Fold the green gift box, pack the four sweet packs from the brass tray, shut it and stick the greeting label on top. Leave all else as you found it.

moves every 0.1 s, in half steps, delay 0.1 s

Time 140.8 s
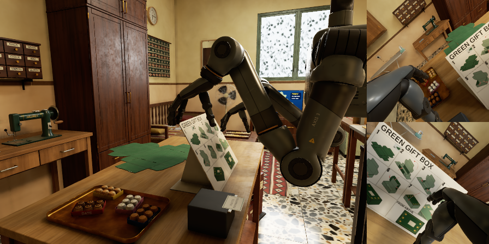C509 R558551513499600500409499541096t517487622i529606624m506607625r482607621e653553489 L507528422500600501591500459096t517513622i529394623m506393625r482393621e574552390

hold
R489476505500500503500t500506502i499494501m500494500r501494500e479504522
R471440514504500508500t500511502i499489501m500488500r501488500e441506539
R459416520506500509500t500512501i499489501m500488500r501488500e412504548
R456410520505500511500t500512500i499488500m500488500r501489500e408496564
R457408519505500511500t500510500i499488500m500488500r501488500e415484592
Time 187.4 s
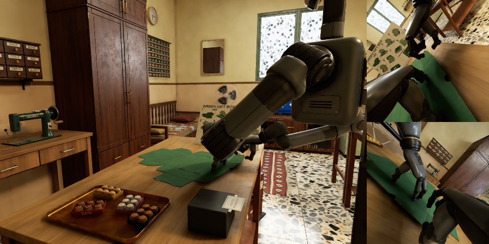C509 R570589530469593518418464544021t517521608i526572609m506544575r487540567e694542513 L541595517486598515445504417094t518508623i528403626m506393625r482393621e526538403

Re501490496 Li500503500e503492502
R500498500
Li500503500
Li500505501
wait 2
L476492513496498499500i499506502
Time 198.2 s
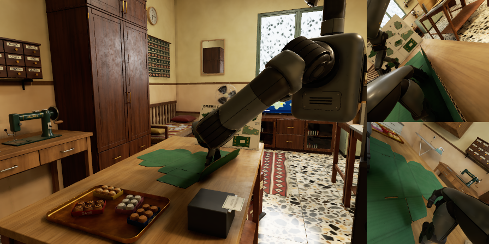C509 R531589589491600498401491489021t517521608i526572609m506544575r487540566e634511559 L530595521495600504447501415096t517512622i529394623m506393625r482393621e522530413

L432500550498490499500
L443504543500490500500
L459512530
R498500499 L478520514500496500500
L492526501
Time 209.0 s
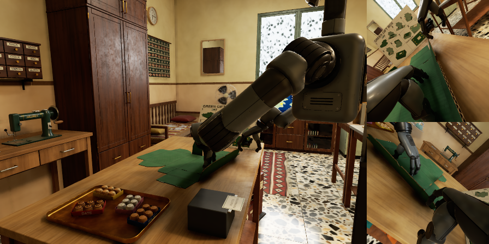C509 R583586546499600500408499538040t517507618i527584619m506544575r487540566e688502551 L530596517497600505460504408096t517513622i529394623m506395624r482393621e523533406

R466490534505500511500 Lm500494500
R448482539 Lm500494500
R434482531499500502500 Lm500494500
R430488519 Lm500493500
R436494504500500500500i500502500
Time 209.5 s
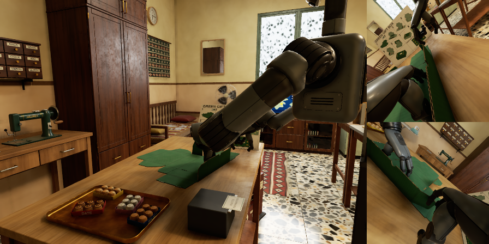C509 R573584553492600503408491539040t517507618i527584619m506544575r487540566e684507552 L529596517497600506460504408096t517513622i529394623m506395625r482393621e523533406

R441500493 Lm500493500
R445508478i501509500e455534505 L502528497t501499500
R448512466i501513501 L502528494m500499501
R458514455i502516501 Lt502496501m500502501
R468516448i502519502 L502526494m500503501
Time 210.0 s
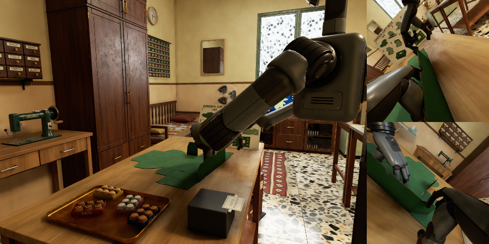C509 R560582552491599504409490541035t517507618i526574617m506544575r487540566e674515553 L529597518496600505461503408096t516515621i529394623m506387624r482393621e523532407

R477516447i502521502 Lt502496501m500503501
R484518450i502522502 Lt502495502m500503502
R488518462i502521501 L504528498m500501502
Ri502520500 Lt502495502
Ri502517499 Lt502494501
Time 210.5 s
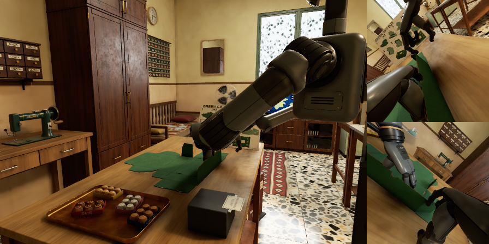C509 R557582543489599505410488541040t517507618i527584619m506544575r487540566e671520551 L529596517497600505461504408096t517513622i529394623m506394625r482393621e523532406

L506530499
Rt500502497i501506498 Lt502494501
R486516485t500505493i500496494
R483518483i500494493 L505530496t502497501m500497501
R484518484t500505494i500496494 L505530496t502498500
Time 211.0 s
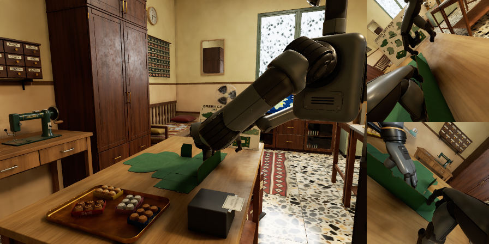C509 R557583542489599504409489541037t517510615i527582615m506544575r487540566e670521551 L529596517497600505461503408096t517510622i529394623m506394625r482393621e523532407

R487516484t500505496i500497497
R488516479t500505497i500496499 L505530496m500496500
R486516475t500504499i500496501 Lt502497501
R484518474t500506500i500497502 Lm500494500
R485520472t500505500i500497502
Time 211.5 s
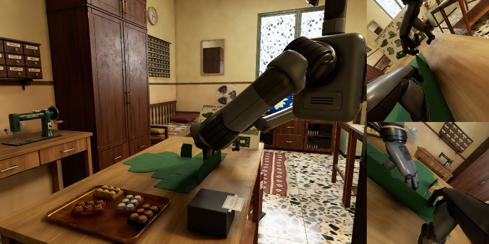C509 R554583542490599504410489541024t517517608i526571607m506544575r487540566e668522551 L529596518496600505461503408096t518511622i529394623m506397625r482393621e523532406

R486522471i500498502 Lm500491500
R485524470t500503499i500498502 L503530495t501497501m500489500
R485526470t500503499i500499503 Lm500488500
R485526470t500504500i500500504 L501530496m500487499
R486526471t500504500i500501505 Lm500487499
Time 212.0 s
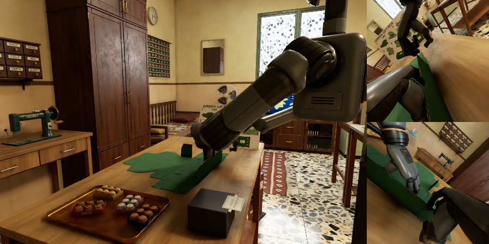C509 R552583540489599504410488541012t518524607i525560604m506544575r487540566e666524550 L529596518496600505461503408096t518510622i529394623m506397625r482393621e523532406

Rt500504500i500501505 Lt500496501m500488499
Rt500505500i500501505 Lt501496501
Rt500505500i500502506
Rt500505500i500503506 Lm500497500
Rt500505500i500503507 Lm500498500
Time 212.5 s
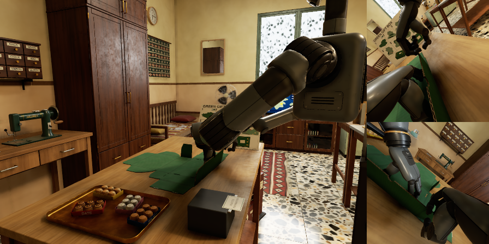C509 R552584539489599504409489540000t518530608i524550602m506544575r487540566e665525550 L530597517496600504460502408096t517511622i529394623m506387624r482393621e523532407

Rt500505500i500504508 Lm500501500
R493522485t500506500i500504508 Lt502497500m500502501
Rt500507499 Lm500504501
Rt500508498 Lt502496501m500505502
Rt501509498 Lt502497501m500506502
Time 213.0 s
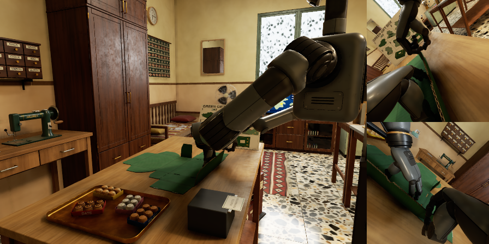C509 R552584538490599503409489539000t516532610i524544602m506544575r487540566e665525551 L530597517496600504460502408096t517512621i529394623m506386623r482393621e523532407

Rt501510498 Lt502496501m500508503
L498528496m500508503
Rt502507496i500505506m500500499r500501500 Li500501500m500509503
Rm500500498r500501498 Li500502501m500510503
Rt502507496m500500497 Li500503501m500511503
Rt502508496i500504505m500500497r500500497 Li500504501m500512503
Rm500500497r500500497 Li500505501m500512503
Li499506502m500513503
Rm500500498 Li499507502m500513503
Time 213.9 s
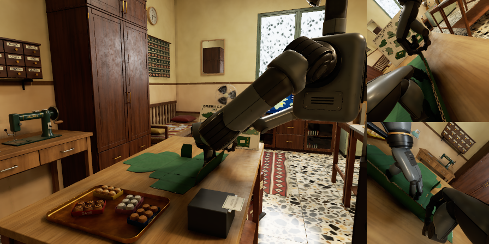C509 R552584538490599503409489539000t516532610i524543602m506544571r487541563e665525551 L530597518496600504460503408096t517512621i529398624m506389624r482393621e523532407

Rr500500499 Li499507502m500513502
Li500505501m500513502
Lm500513502
hold
Lt501497501i499505501
Li499506502m500513502
Lt500496501
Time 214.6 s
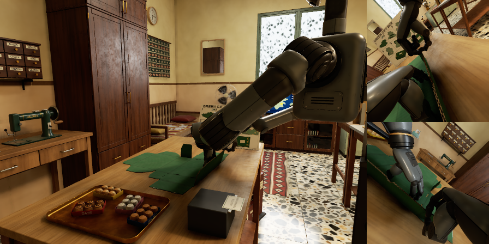C509 R552584538490599503408489539000t516532610i524543602m506544569r487541562e665525551 L530596518497600505460503408096t518512621i528401625m506392624r482393621e523532407

Li500504501
Li500501500
Li500500499
Li500499499
hold
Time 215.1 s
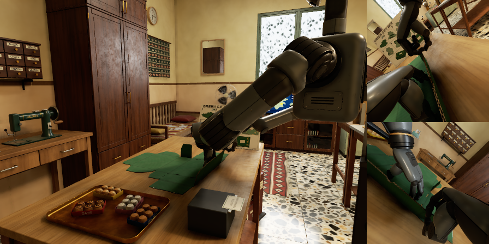C509 R552584538490599503408489539000t516532610i524543602m506544569r487541562e665525551 L530596518497600505460503408096t517511622i528401625m506393624r482393621e523532407

Li500502501
Li500503501
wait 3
Li500503501
hold
hold
Li500501500
hold
hold
Li500502500
Li500503501
Lm500511502
Li500504501
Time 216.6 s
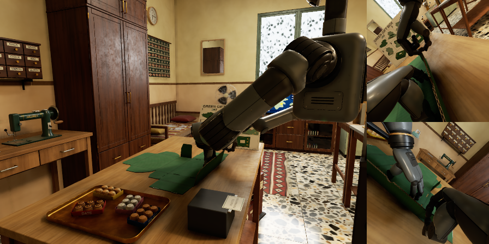C509 R552584538490599503408489539000t516532610i524543602m506544569r487541562e665525551 L530596518497600505460503408096t517511622i528401625m506393624r482393621e523532407

Li500502500
Li500501500
Li500503501
Li500504501
hold
Li500502500
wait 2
Lm500511503
Li500503501
hold
Li500504501
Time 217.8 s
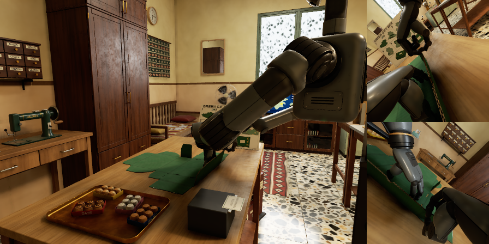C509 R552584538490599503408489539000t516532610i524543602m506544569r487541562e665525551 L530596518496600505460503408096t517511622i528401625m506393625r482393621e523532407

Lm500511502
R495516494500500497500t502507497i501507506
R496506502500502500500t501496503i501517510m500500502r500500502
R494490508499502502500t501484506i502531515m500500504r500500504 L494526491
R495472507500502500500t501478507i503536514m500500505r500500505e502482511 L495516489
R507462505i503534508e511470515 L487502498495502504500i500504501m500511502
R530458506503500502500t500488502i502528503 L466486513502506511500
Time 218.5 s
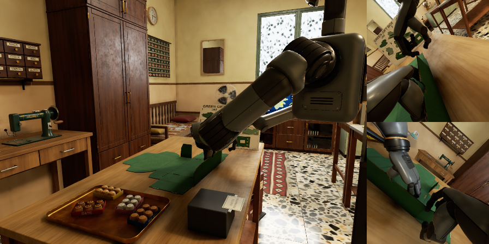C509 R551580539488599502409488540019t517520615i526567616m506544573r487541565e666523552 L530596518497600504460503408095t517509622i528402625m506393625r482393621e523532407

R553466508504500505500i501508500 L441478532512510518500t500503500
R566484510504502505500i500498500 L428480549520512524500t500504500i501493499m500497500
R572502512504502505500i499494500 L421492556523514526500i501490497m500491498
R574508513504502505500 L416496560525516527500t500502500i501491498m500491498
R572508512503500507500i500498500 L412498558528516527500i501495498m500494498
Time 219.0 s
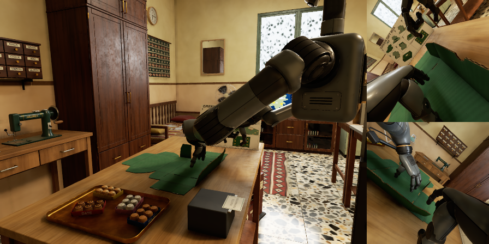C509 R565574541484599506410483540041t517508618i527587619m506544575r487541567e680512551 L514592527482597518451507413096t517512622i529399625m506399626r482393621e521529413

R569508510503500507500 L412498555528514527500
R569508510504500505500 L430498553523512523500i500499500
R566506510504500505500e545446478 L467498557516508516500
R554506507502500504500e534458480 L499498556509506509500
R532506503500500503500e521474488 L524500549505506503500
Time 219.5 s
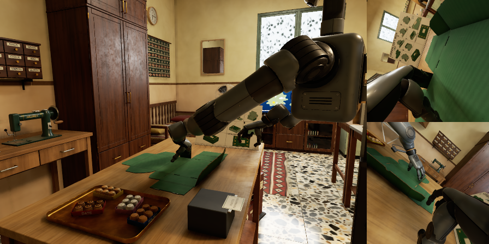C509 R583575545479597509411477540040t517508618i527585619m506544575r487541567e697498545 L495592544466585540439513422096t517513622i529393623m506393624r482393621e522526426

R512504501 L534500539502508501500
R502502501 L536502535500510500500
L538502537500510500500
L539500538500510500500i500499500
L539500538500510500500
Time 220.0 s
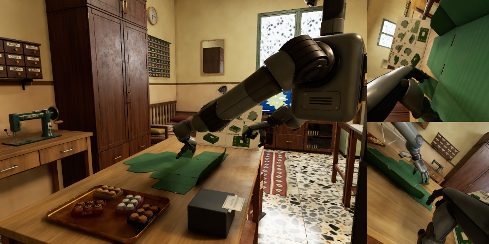C509 R588576545478597509412476540040t517508618i527585619m506544575r487541567e699495543 L503591555468584545433513427096t517513622i529394624m506393624r482393621e526525438

R502500501 L538500539500510500500
L524500517498504499500
L499500474495494497500
L491500437489484492500e457506430
R498500496 L514500419482482484500
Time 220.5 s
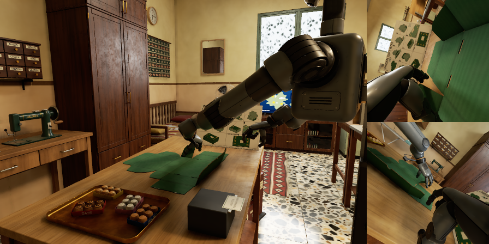C509 R588576546478597509412476540040t517508618i527585619m506544575r487541567e699495543 L510591560471585544430513430096t517513622i529395624m506393624r482393621e529524442

L540500416478482479500
L551502418475482477500
R502500501 L550502423475482477500
L549502424475482477500
L546502425475482477500
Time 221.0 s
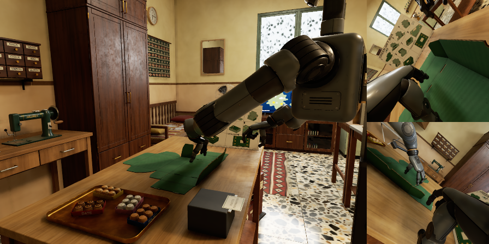C509 R588576545478597509412476540040t517508618i527585619m506544575r487541567e699495543 L519592538481596522445508417096t517513622i529395624m506393624r482393621e521527422

L545500426476482478500
L537500441481486482500
L522502466488492489500
L509502487493498495500
L502500497497500498500
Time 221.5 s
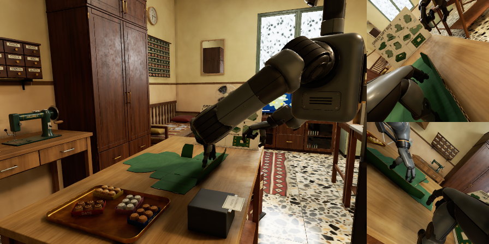C509 R588576545478597509412476540040t517508618i527585619m506544575r487541567e699495543 L530592521496600503457501410096t517513622i529395624m506393624r482393621e520528411

hold
hold
L500500500
hold
hold
R503498500
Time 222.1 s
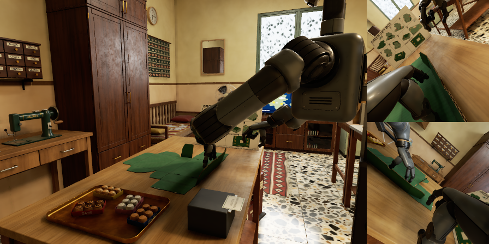C509 R588576545478597509412476540040t517508618i527585619m506544575r487541567e699495543 L530592520497600501457500410096t517513622i529395624m506393624r482393621e520528411

R504496498
R502496497 L498500499
R500498497
hold
hold
hold
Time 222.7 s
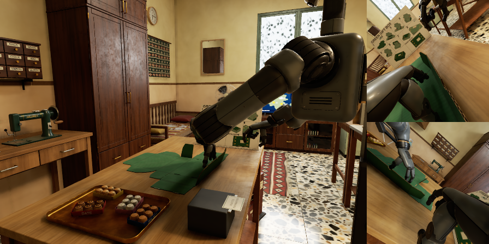C509 R588575545478597509412476540040t517508618i527585619m506544575r487541567e700494543 L530592520497600501457500410096t517513622i529395624m506393624r482393621e520528411

L502500501
hold
hold
R502500501
hold
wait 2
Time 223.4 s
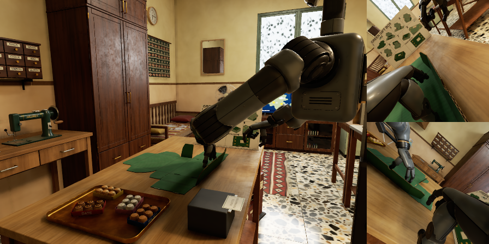C509 R588575545478597509412476540040t517508618i527585619m506544575r487541567e700494543 L530592520497600501457500410096t517513622i529395624m506393624r482393621e520528411

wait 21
L465500522508500513500
L429502545515500528500
L412502555517502534500
L413504553517502534500
L412504555519500536500
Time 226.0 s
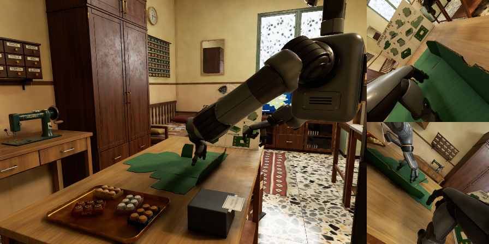C509 R588575545478597509412476540040t517508618i527585619m506544575r487541567e700494543 L515592530478597511457500410096t517513622i529395624m506393624r482393621e520528415

L415504555519500536500
L415502555517502534500
L420504554516502533500
L454508551511500525500
L495514545508500513500
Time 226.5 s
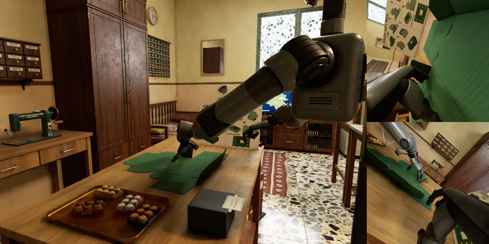C509 R588575545478597509412476540040t517508618i527585619m506544575r487541567e700494543 L492593545451583525456501410096t517513622i529395624m506393624r482393621e523528427

L521508542502504504500
L534502539498508499500
L539500538498510496500
L539500535499512494500
L539500535496512495500i500497499
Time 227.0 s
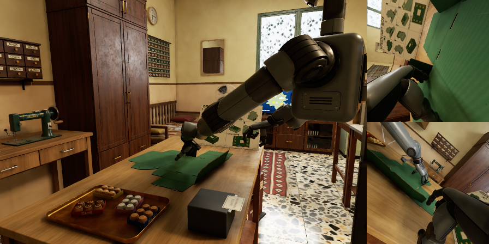C509 R588575545478597509412476540040t517508618i527585619m506544575r487541567e700494543 L499595556451583528451501413096t517513622i529396624m506393624r482393621e529527439

L538500537496510495500
L539500538496510495500
L537500534496510495500
L524498522498508496500
hold
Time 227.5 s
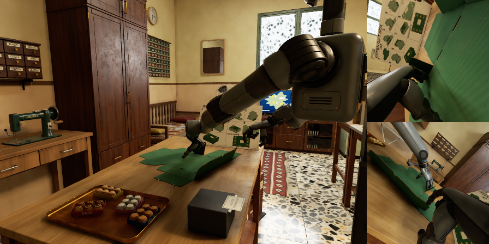C509 R588575545478597509412476540040t517508618i527585619m506544575r487541567e700494543 L509595565458586530442501418096t517513622i529394623m506393624r482393621e534521450

hold
R498500499
R498500499 Li500501500
hold
hold
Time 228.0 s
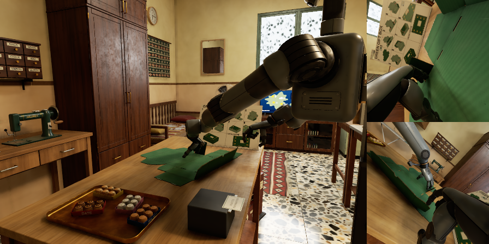C509 R588575545478597509412476540040t517508618i527585619m506544575r487541567e700494543 L510595565459586531442501419096t517513622i529394623m506393624r482393621e534521452

hold
hold
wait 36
L509464501507500505500
L519428504514502508500
L527418507519504508500
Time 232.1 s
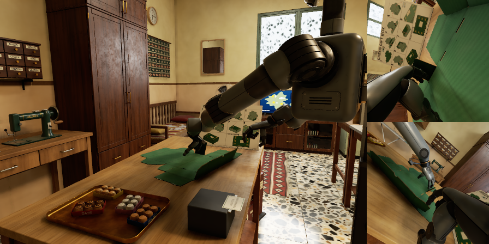C509 R588575545478597509412476540040t517508618i527585619m506544575r487541567e700494543 L511590566457584533441502419096t517513622i529394623m506393624r482393621e532521449

L532430518519504508500
L542466537514504508500
L550506550509502504500
L531542532
R502500501 L503556502
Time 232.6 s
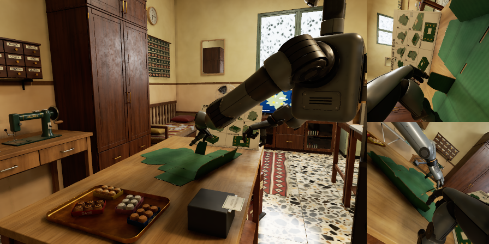C509 R588575545478597509412476540040t517508618i527585619m506544575r487541567e700494543 L521580574454577545439509421096t517513622i529394623m506393624r482393621e533524447

L481532479495500497500
L470496466490500490500i500501501
L463482459486498488500i500500501
R498500499 L462490456485498487500e453466476
L465500460486498488500e463470483
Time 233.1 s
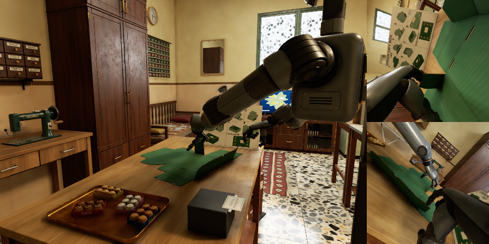C509 R588575545478597509412476540040t517508618i527585619m506544575r487541567e700494543 L515585567458583538440507420096t517513622i529394624m506393624r482393621e530522446

R500500500 L466512461487498491500i500499500
L473522469489498492500
L479528475490498493500
L484530484493500495500
L490530490495500497500
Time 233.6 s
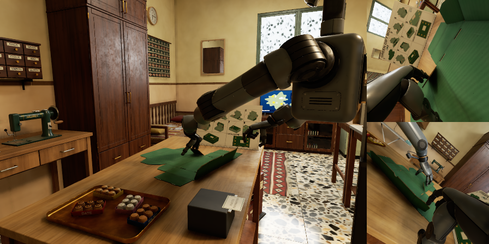C509 R588575545478597509412476540040t517508618i527585619m506544575r487541567e700494543 L507590558464589529442503419096t517513622i529393623m506393624r482393621e525518443

L495526494
L498520496
L498512499500500500500
L500500500
L503480502498500499500
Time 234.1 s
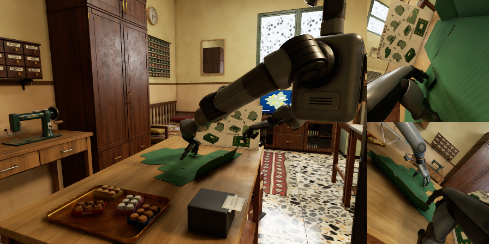C509 R588575545478597509412476540040t517508618i527585619m506544575r487541567e700494543 L506595557466590528442503419096t517513622i529394623m506393624r482393621e527519445

L506456509497500498500
L512438518496500495500
L517432517493500493500
L519438491491500489500
L516452457488500486500e461474458
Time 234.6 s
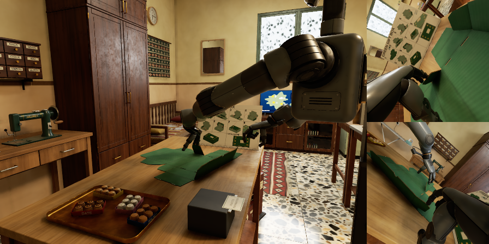C509 R588575545478597509412476540040t517508618i527585619m506544575r487541567e700494543 L510581560470592524442502419096t517513622i529394623m506393624r482393621e524514445

L521482429486500485500e460486439
L534508418487498484500e467502432
L541528419487496484500e477512432
L542534420487494484500e482514436
L540538423489492485500
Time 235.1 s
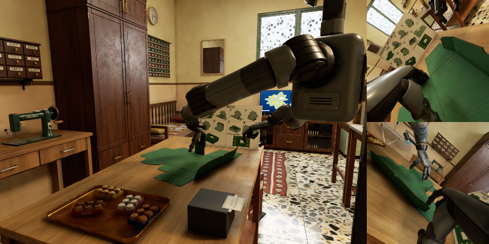C509 R588575545478597509411476540040t517508618i527585619m506544575r487541567e700494543 L518581540483598513444501417096t517513622i529394623m506393624r482393621e515512430

R500500500498502499500 L539544425489490485500
R495506497495506489500 L537544428489488485500
R493512493491508479500 L532538437490490486500
R495512494491506481500 L519526459493494490500
R498506496495502489500 L508512481496496495500
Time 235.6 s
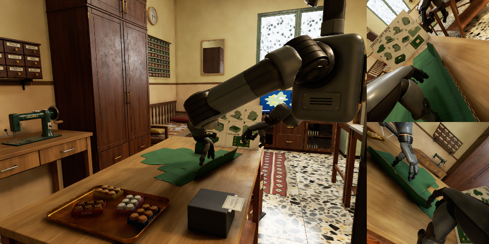C509 R587577544487599505411486544040t517508618i527585619m506544575r487541567e696495546 L528591521495600503452500412096t517513622i529394623m506393624r482393621e514517415

L505504493
hold
hold
R500500500
hold
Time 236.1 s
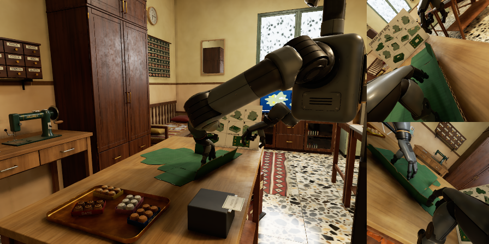C509 R587577543490599504411489545040t517508618i527585619m506544575r487541567e695495547 L529592520496600502453500412096t517513622i529394623m506393624r482393621e514518413

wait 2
L498498499
R498500499
L498508499
L501522498
R496510502500502500500 L502528497
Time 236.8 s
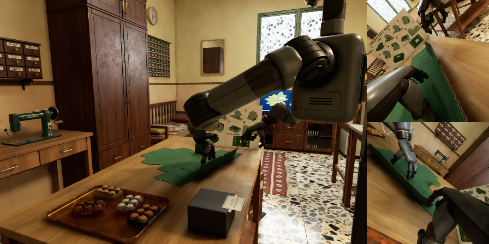C509 R587578543490599504411489545040t517508618i527585619m506544575r487541567e695495547 L528593520496600502453500412096t517513622i529394623m506393624r482393621e514518413

R489526505 L501526498
R487538505 L501522498
R489542505 L500528497
R485532514498500499500 L500530497m500498501
R469512530498500496500
